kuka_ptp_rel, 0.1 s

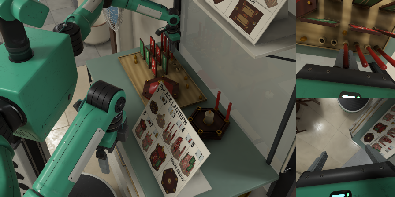R joints 99 47 -65 117 -69 114 -104, 456 -207 1308, 0 0 -100, 0 100 0, 110. L joints 91 96 -114 76 96 -66 19, 365 790 943, 1 0 -100, -64 77 0, 13. Torso joints 746. Base. Camera 733 -708 2064, -23 68 -70, 95 31 -2

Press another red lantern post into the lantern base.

R: PTP_REL {A1 -0.01, A2 -0.03, A3 -0.02, A4 -0.05, A5 -0.03, A6 0.00, A7 -0.03}
L: PTP_REL {A1 0.52, A2 0.51, A3 2.02, A4 1.44, A5 -1.14, A6 -2.39, A7 1.21}
L: GRIP(0.0)
